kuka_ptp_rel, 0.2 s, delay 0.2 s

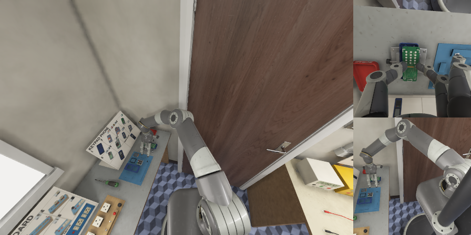R joints -13 77 36 68 -64 59 -120, 616 368 60, -1 0 -100, -95 30 1, 21, tips 0 -24 176, 30 106 171, 0 20 179, -30 100 174. Torso joints 908. Base. Camera 22 152 1000, 70 -3 -71, -5 -100 0

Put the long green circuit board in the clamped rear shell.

PTP_REL {A1 -0.06, A2 -0.16, A3 -0.11, A4 0.25, A5 -0.13, A6 -0.31, A7 0.41}
GRIP(5.7)
